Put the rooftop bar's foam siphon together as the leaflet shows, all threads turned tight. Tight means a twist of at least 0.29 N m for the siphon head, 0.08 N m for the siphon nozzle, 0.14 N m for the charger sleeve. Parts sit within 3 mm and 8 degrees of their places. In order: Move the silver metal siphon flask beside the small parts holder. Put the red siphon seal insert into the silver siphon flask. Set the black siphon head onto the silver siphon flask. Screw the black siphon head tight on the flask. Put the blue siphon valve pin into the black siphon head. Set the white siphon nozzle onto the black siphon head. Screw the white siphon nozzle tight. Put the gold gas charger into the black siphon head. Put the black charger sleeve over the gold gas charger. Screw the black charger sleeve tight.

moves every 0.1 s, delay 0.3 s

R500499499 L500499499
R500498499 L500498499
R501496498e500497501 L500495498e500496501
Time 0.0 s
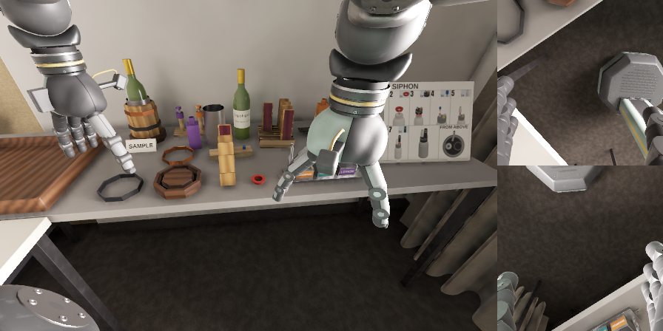C534 R530556313499600500412499548126t500425645i523574647m500574647r477574647e572481246 L429551339500600501588500452126t500576645i523426647m500426647r477426647e400485270 E529534

R501492498e501493501 L501491498e500492501
R500489498e500489501 L501488498e499489501
R500485499e499486501 L501485498e500486501
R500482499e499482501 L500482499e500482501
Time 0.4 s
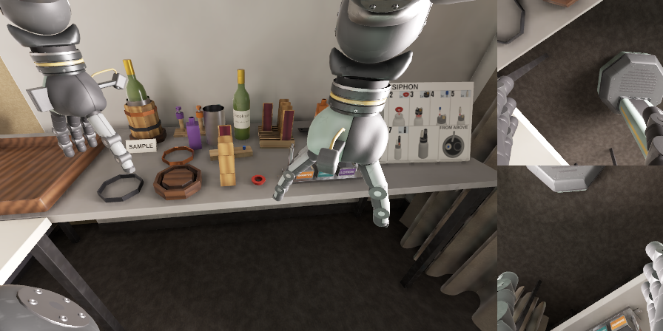C534 R530556313499600500412499548126t500425645i523574647m500574647r477574647e572481246 L429551339500600500588500452126t500576645i523426647m500426647r477426647e401484270 E529534

R500478498e499479500 L500478499e501479501
R501476498e498478500 L500475499e502478501
R501474498e497478499 L501473498e503477500
R500476499e498479500 L501476498e502478500
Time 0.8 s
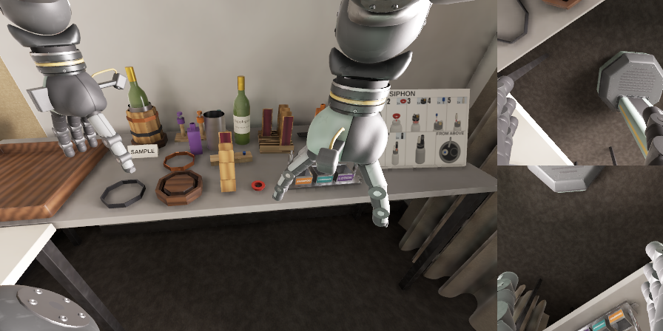C534 R530555313499600500412499548126t500425645i523574647m500574647r477574647e572481246 L429551339500600500588500452126t500576645i523426647m500426647r477426647e401484270 E529534

R500477499e498479501 L500477499e501478501
R500478499e499479501 L500478499e500479502
R501479499e500480501 L500479499e500480501
R501479498e500480501 L501479498e500480501
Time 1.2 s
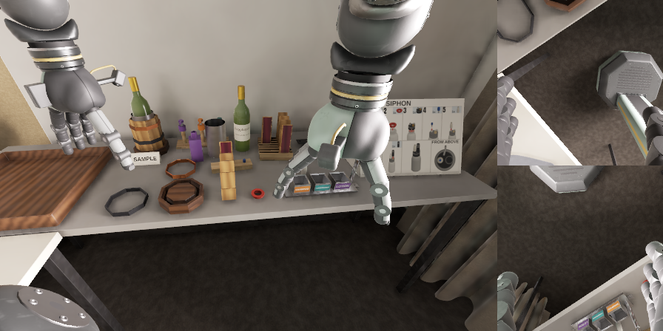C534 R530554313499600500412499548126t500425645i523574647m500574647r477574647e571481246 L429549339500600500588500452126t500576645i523426647m500426647r477426647e402484270 E529534

R500478498e499480500 L501478498e501479501
R500479498e499480501 L501479498e500480501
R500479499e499480501 L500478499e500479501
R501479499e500480501 L500479499e500479501
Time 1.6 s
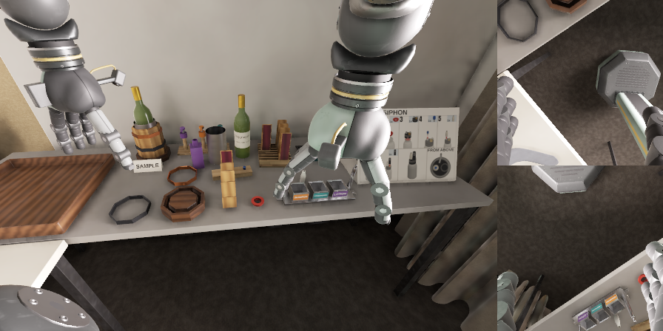C534 R530554313499600500412499548126t500425645i523574647m500574647r477574647e571481246 L429549339500600500588500452126t500576645i523426647m500426647r477426647e402483269 E529534

R501480498e500480501 L500480498e499480501
R500479498e499480500 L501478498e500480501
R500479498e499480501 L501478498e500480501
R501480498e500480501 L500480498e500480502
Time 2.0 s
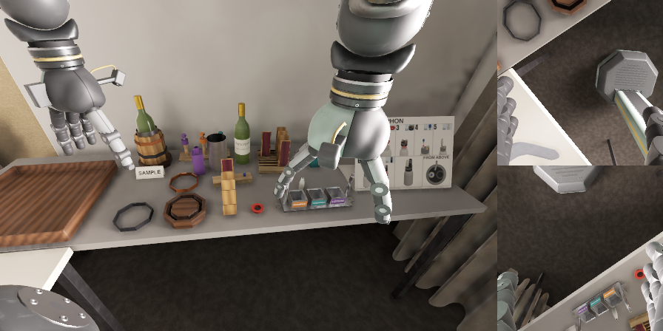C534 R530554313499600500412500548126t500425645i523574647m500574647r477574647e571481246 L429550339500600500588500452126t500576645i523426647m500426647r477426647e402484269 E529534

R501479499e499480501 L500479499e500479501
R500478499e499479501 L500478499e500479501
R500478498e499480501 L501478498e500479501
R500479498e500480501 L501479498e500480501
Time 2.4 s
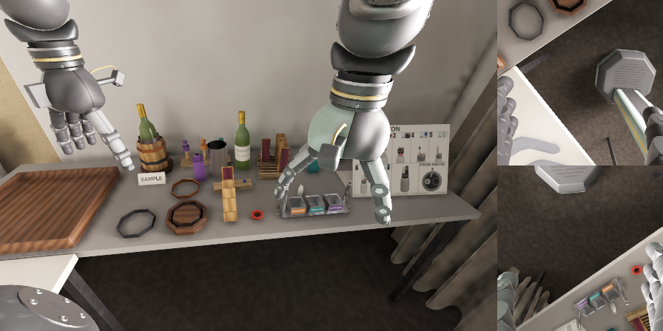C534 R530554313499600500412499548126t500425645i523574647m500574647r477574647e571481246 L429549339500600500588500452126t500576645i523426647m500426647r477426647e402484269 E529534

R501479498e499480501 L501478498e501480501
R501480498e499480501 L500479498e500480502
R500479499e499480501 L500479499e500479502
R500479499e499480501 L500479499e500479501
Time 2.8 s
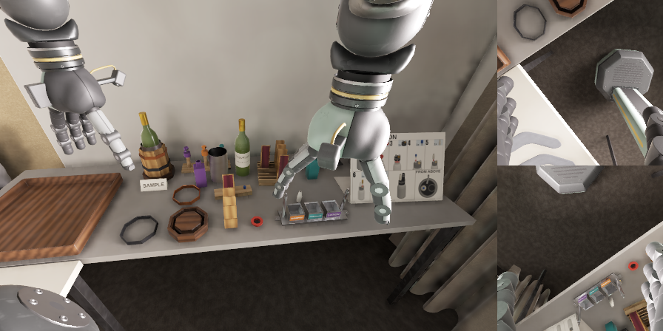C534 R530554313499600500412499548126t500425645i523574647m500574647r477574647e571481246 L429549339500600500588500452126t500576645i523426647m500426647r477426647e402484269 E529534

R500479498e499480501 L501479498e500480501
R501479498e500480501 L501479498e500480501
R501479498e500480501 L501478498e500480501
R501479498e499480501 L500478498e500479501
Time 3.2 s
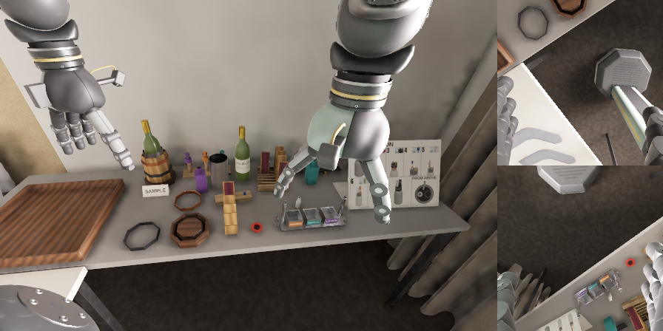C534 R530554313499600500412499548126t500425645i523574647m500574647r477574647e571481246 L429550339500600500588500452126t500576645i523426647m500426647r477426647e402484269 E529534

R500479498e499480501 L500479498e500480502
R500479498e499480501 L500479498e500480502
R500479498e499480501 L501479498e500480502
R501479498e499480501 L501479498e500480501
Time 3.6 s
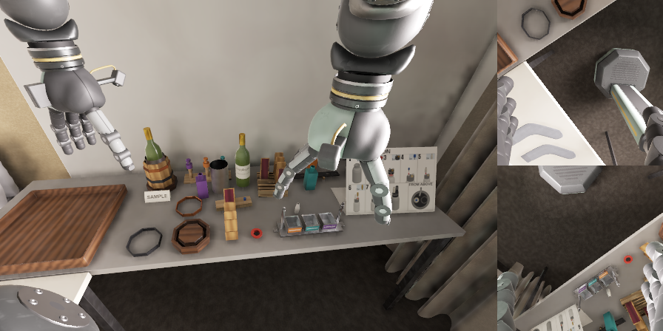C534 R530554313499600500412499548126t500425645i523574647m500574647r477574647e571481246 L429550339500600500588500452126t500576645i523426647m500426647r477426647e402484269 E529534

R501481498e500481502 L501481498e499481502
R501484498e502482503 L500484498e497482503
R500489498e502486503 L500488498e497486503
R500492498e500491502 L501491499e499491502
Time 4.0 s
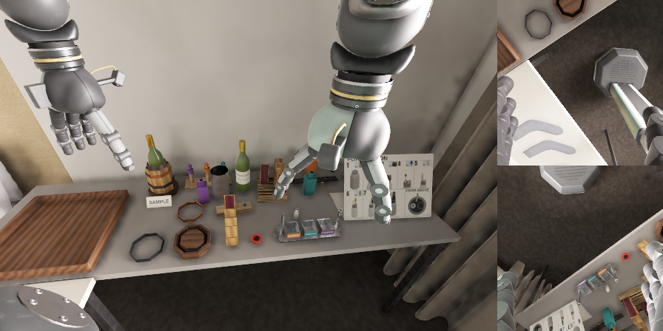C534 R530554313499600500412500548126t500425645i523574647m500574647r477574647e572481246 L429550339500600500588500452126t500576645i523426647m500426647r477426647e401484270 E529534

R501495498e499496501 L501494499e501495501
hold
hold
hold
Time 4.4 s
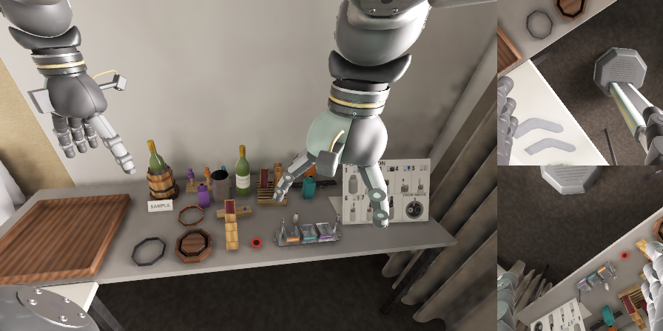C534 R530556313499600500412500548126t500425645i523574647m500574647r477574647e572481246 L429551339500600500588500452126t500576645i523426647m500426647r477426647e400485270 E529534

hold
B502498504
B506493511
R501499499 L501499498 B511488520
B516483527
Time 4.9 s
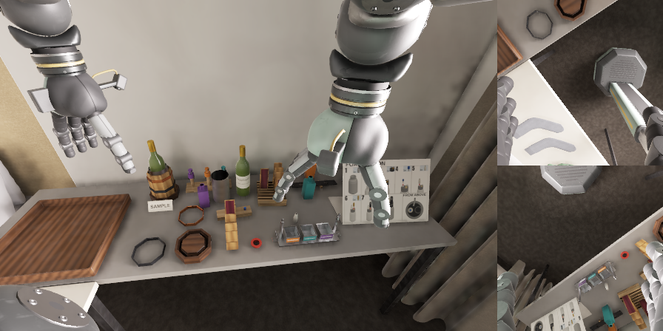C534 R530556313499600500412500548126t500425645i523574647m500574647r477574647e573481246 L429551339500600500588500452126t500576645i523426647m500426647r477426647e401484270 E529534

B521479534
B525475542
B528472549
B532468555
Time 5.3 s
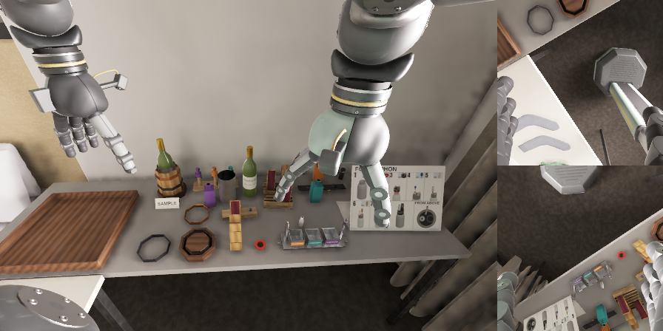C533 R531556313499600500412500548126t500425645i523574647m500574647r477574647e573481247 L430551339500600500588500452126t500576645i523426647m500426647r477426647e402484270 E529534

B536465560
B539463565
B542460570
B545458574
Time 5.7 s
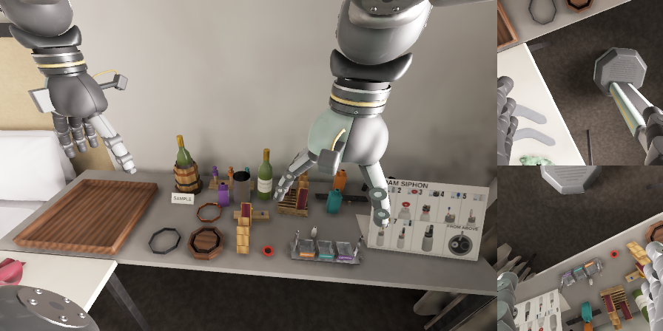C533 R530556314500600500412500548126t500425645i523574647m500574647r477574647e573481247 L429551339500600500588500452126t500576645i523426647m500426647r477426647e401485270 E529534

B547456577
B548455579
B549454582
B549454581
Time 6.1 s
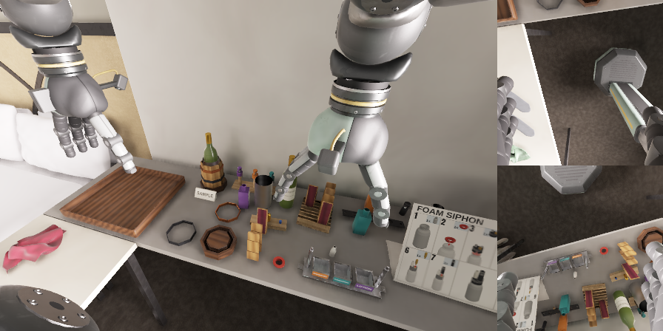C533 R530556314499600500412499548126t500425645i523574647m500574647r477574647e572481247 L429551339500600501588500452126t500576645i523426647m500426647r477426647e401484271 E529534

B550453583
B549455581
B548456579
B546457576
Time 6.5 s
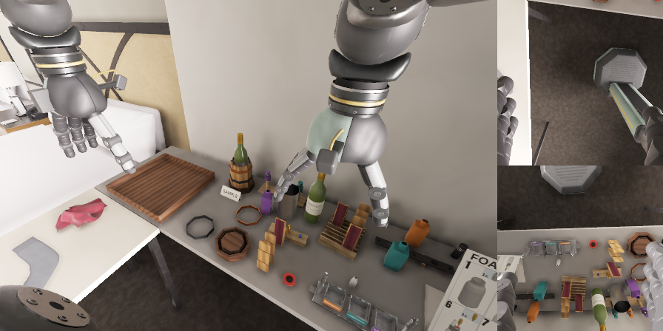C533 R530556314499600500412500548126t500425645i523574647m500574647r477574647e572481247 L429551339500600500588500452126t500576645i523426647m500426647r477426647e400485270 E529534

B545457575
B542459571
B538463565
B535466560
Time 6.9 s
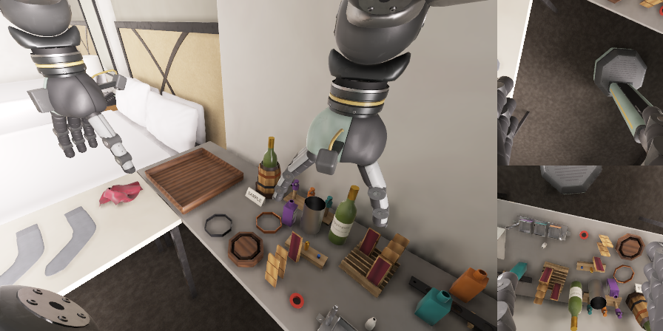C534 R530556314499600500412500548126t500425645i523574647m500574647r477574647e572481247 L429551339500600500588500452126t500576645i523426647m500426647r477426647e400485270 E529534

B532468554
B528472548
B525475542
B520480535
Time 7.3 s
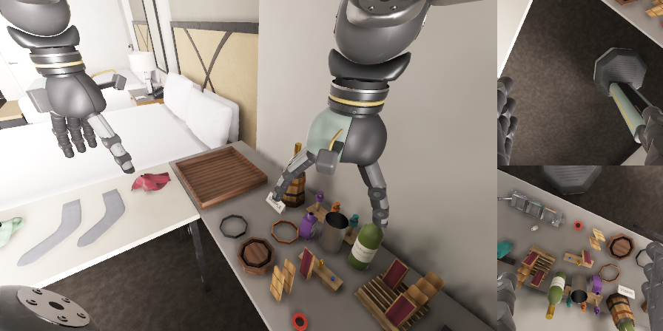C534 R529556313499600500412499548126t500425645i523574647m500574647r477574647e571481246 L429551339500600500588500452126t500576645i523426647m500426647r477426647e400485270 E529534

B515484527
B511489519
B507493511
hold
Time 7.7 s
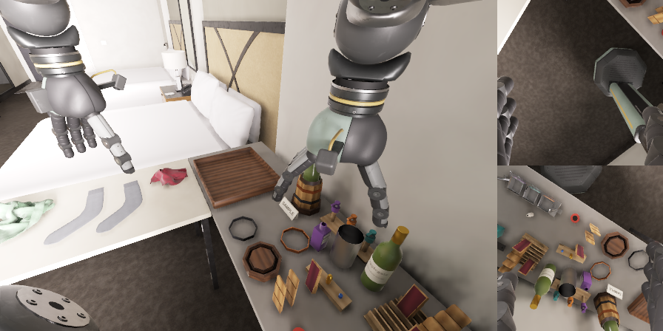C534 R529556313499600500412499548126t500425645i523574647m500574647r477574647e571481246 L429551339500600500588500452126t500576645i523426647m500426647r477426647e399485269 E529534

hold
hold
E489503
E466509
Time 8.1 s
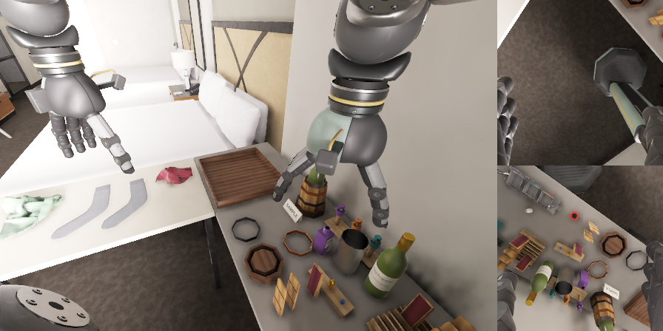C534 R529556313499600500412500548126t500425645i523574647m500574647r477574647e572481246 L429551339500600500588500452126t500576645i523426647m500426647r477426647e400485269 E529534

E433518
E401527
E376533
E363537
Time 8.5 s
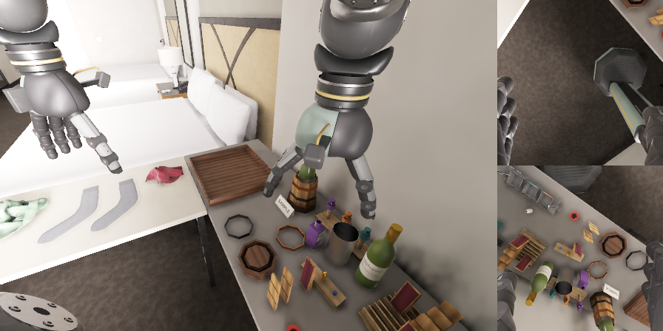C535 R519555317499600500407499537126t500425645i523574647m500574647r477574647e570481255 L416551330500600500593500463126t500576645i523426647m500426647r477426647e396484258 E522536

E363537
E377533
E405526
E440516
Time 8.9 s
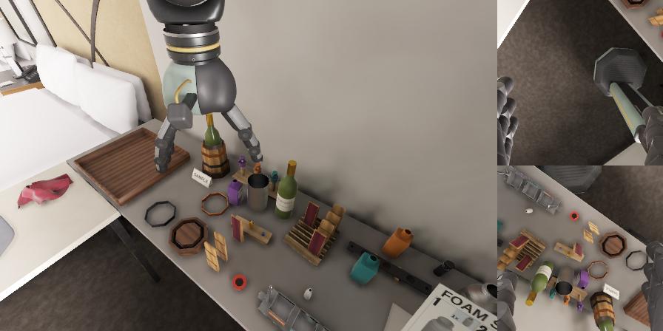C544 R470552316500600500402500482126t500425645i523574647m500574647r477574647e545478290 L376548272500600500598500518126t500576645i523426647m500426647r477426647e397481200 E490545

hold
hold
hold
hold
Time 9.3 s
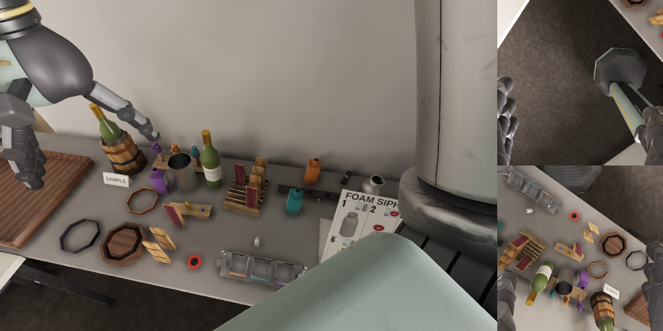C549 R444551303500600499413499451126t500425645i523574647m500574647r477574647e523476303 L369546231500600500587500549126t500576645i523426647m500426647r477426647e413479170 E471550

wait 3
B501499493
B501499478
B502498460
B502498446
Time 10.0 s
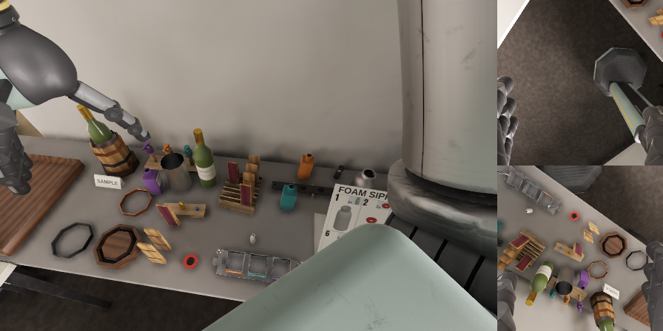C549 R443550302500600499413500450126t500425645i523574647m500574647r477574647e523476304 L369546229500600500587500550126t500576645i523426647m500426647r477426647e413479170 E470550

B502497440
B502497439
B502498444
B501499456
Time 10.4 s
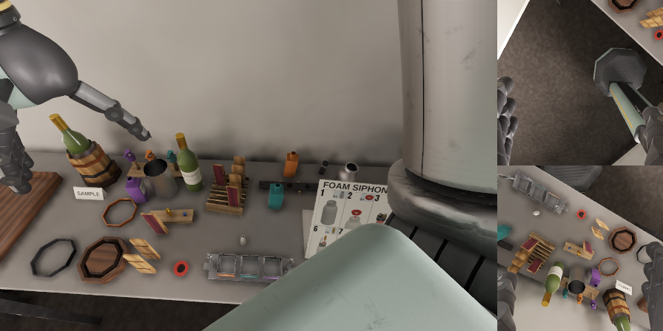C549 R444550302500600500413500450126t500425645i523574647m500574647r477574647e525476304 L369546230500600500587500550126t500576645i523426647m500426647r477426647e413479172 E470550

B501499473
hold
hold
hold
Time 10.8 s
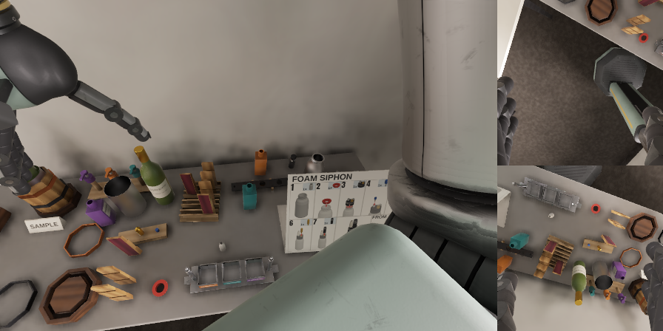C549 R443550302500600499413499450126t500425645i523574647m500574647r477574647e523476303 L369546229500600500587500550126t500576645i523426647m500426647r477426647e413479169 E470550

hold
hold
R516509511500504500500
R529518520500509500500t500504500i500496500m500496500r500496500
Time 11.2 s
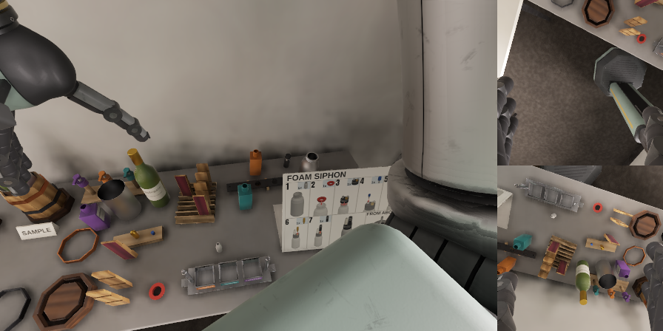C549 R443550302500600500413500450126t500425645i523574647m500574647r477574647e523476304 L369546229500600500587500550126t500576645i523426647m500426647r477426647e414479169 E470550

R537523526500511500500t500507500i500493500m500493500r500493500
R539524528500512500500t500510500i500490500m500490500r500490500
R540526529500513500500t500510500i500490500m500490500r500490500e533513527
R541526529500513500500t500509500i500489500m500489500r500489500e535514524
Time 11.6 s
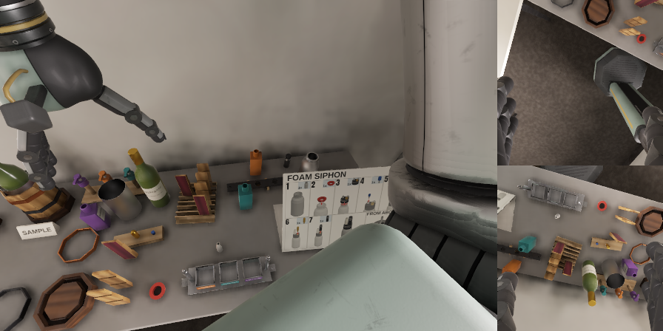C549 R451556308500600500409500458126t500427645i523571647m500571647r477571647e531479314 L369546230500600500587500550126t500576645i523426647m500426647r477426647e414479169 E470550

R542527529500513500500t500507500i500489500m500489500r500489500e535516523
R542527529500513500500t500506499i500489499m500489499r500489499e535517520
R542527530500514500500t500506499i500489499m500489499r500489499e534518517
R542528530500514500500t500507499i500489500m500489500r500489500
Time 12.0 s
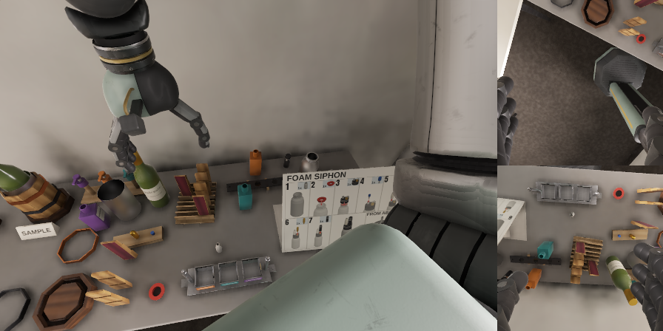C549 R468567321499600499403499476103t500438646i523559647m500559647r477559647e547486325 L369546229500600500587500550126t500576645i523426647m500426647r477426647e413479169 E470550

R542528530501513500500t500508499i500495500m500495500r500495500
R542527530501513499500t500509500i500495500m500495500r500495500
R542527530500513499500t500510500i500497500m500497500r500497500e531521508
R541527530500513500500t500501500e532521505
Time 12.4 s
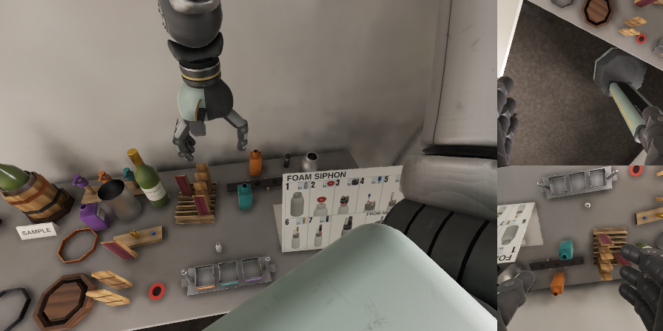C549 R486580335499600499400499497083t500445645i523546646m500546646r477546646e563495332 L369546229500600500587500550126t500576645i523426647m500426647r477426647e413479169 E470550

R541527529501513500500t500510500i500492500m500492500r500492500e531522504
R541527529501514500500t500501500i500499500m500499500r500499500e528524504
R541527530500514500500t500504500e527524502
R541527530500513499500i500503500m500503500r500503500e525523501
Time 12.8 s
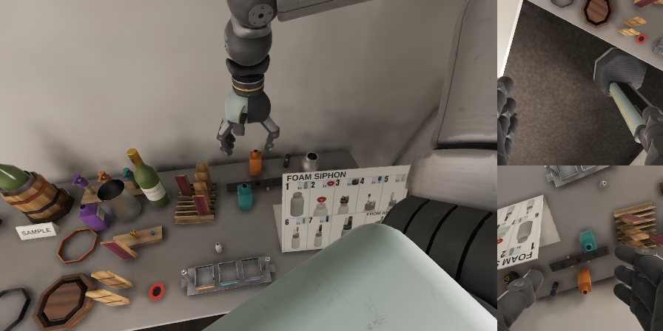C549 R503592348499600499402499517073t500452645i523542646m500542646r477542646e577505334 L369546229500600500587500550126t500576645i523426647m500426647r477426647e413479169 E470550

R541527530501513499500e522522500
R540527530501513500500e521522499
R540527530501513500500e518521499
R540527530501513499500e516524500
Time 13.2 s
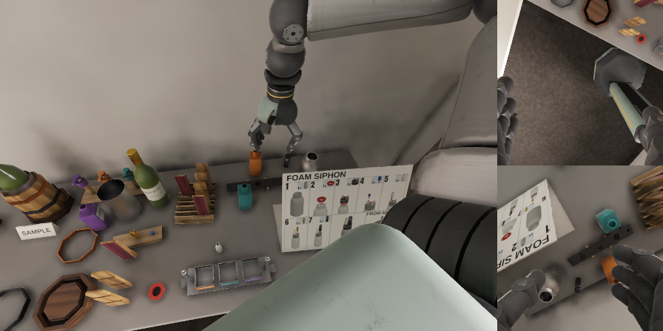C549 R521605362500600499407500537068t500455645i523541646m500541646r477541646e589515334 L369546229500600500587500550126t500576645i523426647m500426647r477426647e413479168 E470550

R540527530501514499500e514528501
R540527530500514500500e513527500
R540527530500513500500e510524500
R539528529501513499500e505521502
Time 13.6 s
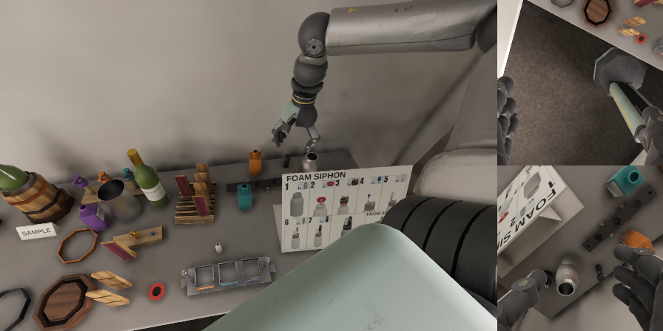C549 R539617376500600499417500556068t500456645i523542646m500542646r477542646e597527334 L369546229500600500587500550126t500576645i523426647m500426647r477426647e413479168 E470550

R538529527501513499500e502519503
R533527524501512500500e499517504
R521523515501507500500e498515504
R509518507e497512504
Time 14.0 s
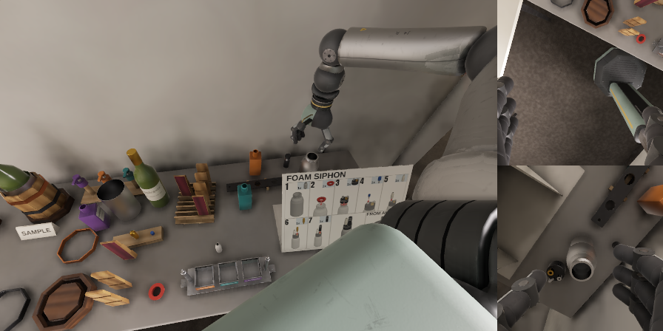C549 R557630390500600499430500572068t500456645i523542646m500542646r477542646e599536335 L369546229500600500587500550126t500576645i523426647m500426647r477426647e413479168 E470550

R502510502e498504502
R500502499e499501501
hold
hold
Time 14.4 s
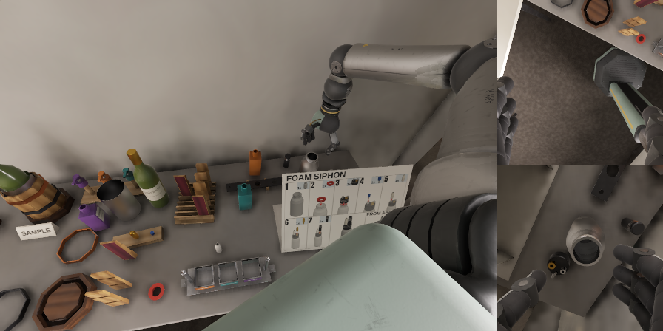C549 R565640396500600499437500577068t500456645i523542646m500542646r477542646e599541336 L369546229499600500587500550126t500576645i523426647m500426647r477426647e413479168 E470550

hold
hold
R499498498
R499497498
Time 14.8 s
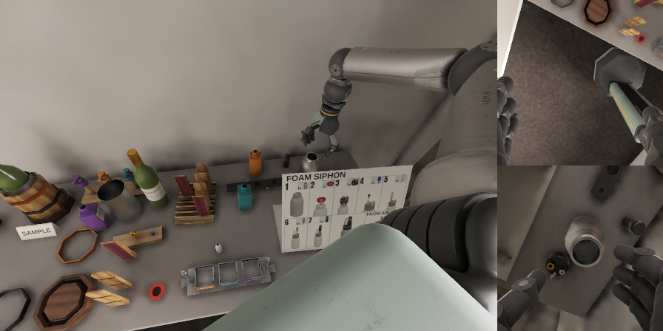C549 R565640396500600500437500577068t500456645i523542646m500542646r477542646e599541336 L369546229500600500587500550126t500576645i523426647m500426647r477426647e413479168 E470550

hold
hold
hold
R499506500t500503500i500496500m500496500r500496500
R498514501i500498500m500498500r500498500e494509505
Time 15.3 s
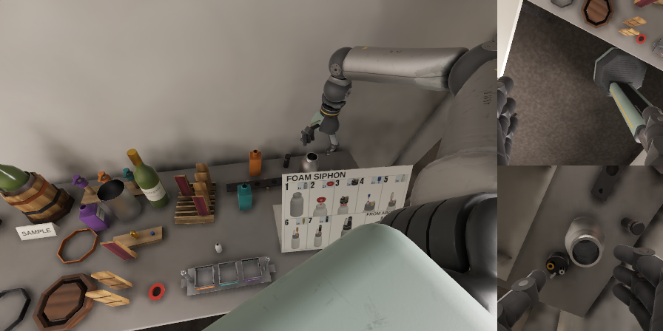C549 R565640396500600500437500577068t500456645i523542646m500542646r477542646e599541336 L369546229500600500587500550126t500576645i523426647m500426647r477426647e413479168 E470550

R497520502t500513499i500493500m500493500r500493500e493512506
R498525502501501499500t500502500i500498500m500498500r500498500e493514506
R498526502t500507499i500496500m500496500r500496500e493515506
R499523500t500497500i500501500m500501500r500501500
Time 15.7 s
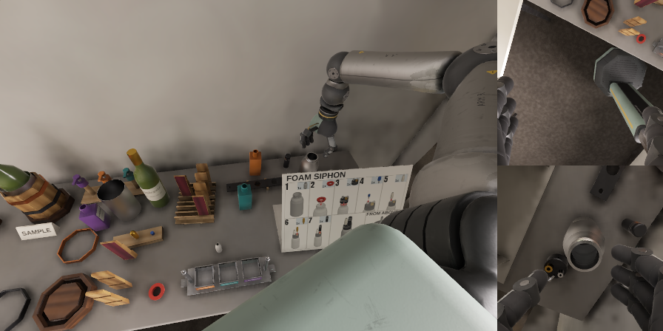C549 R564645396500600500437500577062t500459645i523539646m500539646r477539646e597544337 L369546229500600500587500550126t500576645i523426647m500426647r477426647e413479168 E470550

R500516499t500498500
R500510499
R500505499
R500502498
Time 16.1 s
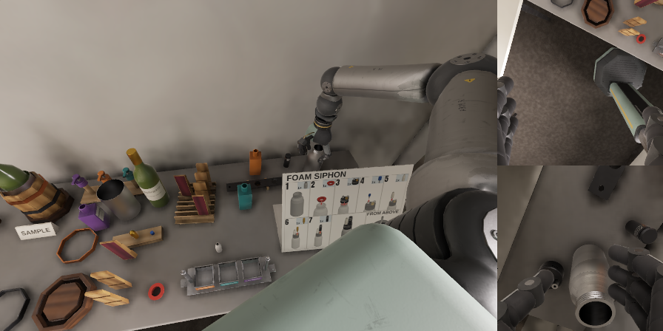C549 R564655397501600500437500578057t500462645i523537646m500537646r477537646e595549339 L369545229500600500587500550126t500576645i523426647m500426647r477426647e413479168 E470550

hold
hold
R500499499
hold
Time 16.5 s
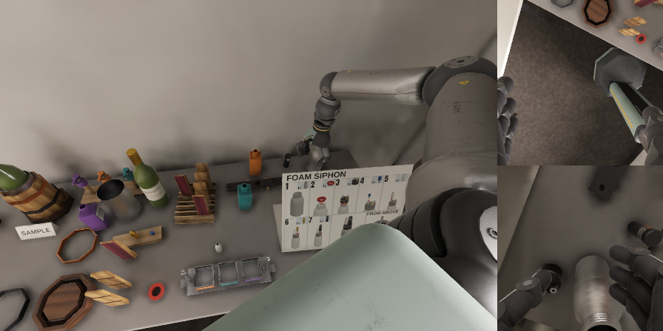C549 R563657397500600500437500578059t500461645i523538646m500538646r477538646e594549339 L369545229500600500587500550126t500576645i523426647m500426647r477426647e413479169 E470550

R500498499
R500489499
R500479499
R500470499
R500465499
R500470499
R500478499
